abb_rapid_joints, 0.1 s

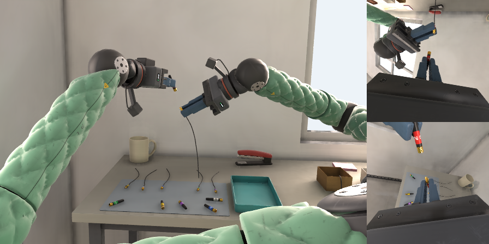R joints 89 41 -68 128 -124 70 22, 701 4 1053, 70 50 -51, 71 -52 46, 8. L joints 68 46 -40 118 -71 49 166, 693 71 1134, 19 -96 -19, 98 20 -1, 7. Torso joints 447. Camera -58 665 1202, 75 -64 -18, -65 -76 1
T_ROB_R: MoveAbsJ [89.3,41.3,-67.6,128.2,-124.2,69.8,21.7], vmax, fine, tool0;
T_ROB_R: g_MoveTo 7.8;
T_ROB_L: MoveAbsJ [68.4,46.5,-39.8,117.8,-70.6,49.1,166.1], vmax, fine, tool0;
T_ROB_L: g_MoveTo 7.4;
Set_torso [447.4];

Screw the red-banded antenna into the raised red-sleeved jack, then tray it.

T_ROB_R: MoveAbsJ [88.8,41.7,-65.6,129.6,-126.2,69.9,26.3], vmax, fine, tool0;
T_ROB_R: g_MoveTo 0.0;
T_ROB_L: MoveAbsJ [66.6,45.1,-39.9,117.5,-69.0,47.5,166.5], vmax, fine, tool0;
T_ROB_L: g_MoveTo 0.4;
